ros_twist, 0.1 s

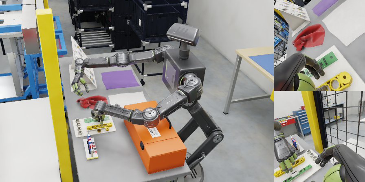R 637 -137 142, -39 64 -66, 79 60 12, 40, tips 15 19 125, 24 74 125, 7 74 125, -10 40 66, -22 39 59. L 561 60 34, -1 0 -100, -3 100 0, 21, tips 15 -29 124, 24 -65 125, 6 -65 125, -10 -40 66, -21 -39 60. Base. Camera 758 1541 1257, -23 -80 -55, -97 25 3

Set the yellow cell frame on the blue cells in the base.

right_twist: {linear: {x: 0.000, y: 0.000, z: 0.000}, angular: {x: 0.00, y: 0.00, z: 0.00}}
right_gripper: {position: 0.040}
right_thumb: {thumb_x: 0.000, thumb_y: 0.000, thumb_z: 0.000}
right_index: {index_x: 0.000, index_y: 0.000, index_z: 0.000}
right_middle: {middle_x: 0.000, middle_y: 0.000, middle_z: 0.000}
right_ring: {ring_x: 0.000, ring_y: 0.000, ring_z: 0.000}
right_little: {little_x: 0.000, little_y: 0.000, little_z: 0.000}
left_twist: {linear: {x: 0.005, y: -0.006, z: -0.001}, angular: {x: 0.00, y: 0.00, z: 0.00}}
left_gripper: {position: 0.021}
left_thumb: {thumb_x: 0.000, thumb_y: 0.000, thumb_z: 0.000}
left_index: {index_x: 0.000, index_y: 0.000, index_z: 0.000}
left_middle: {middle_x: 0.000, middle_y: 0.000, middle_z: 0.000}
left_ring: {ring_x: 0.000, ring_y: 0.000, ring_z: 0.000}
left_little: {little_x: 0.000, little_y: 0.000, little_z: 0.000}
cmd_vel: {linear: {x: 0.000, y: 0.000}, angular: {z: 0.00}}
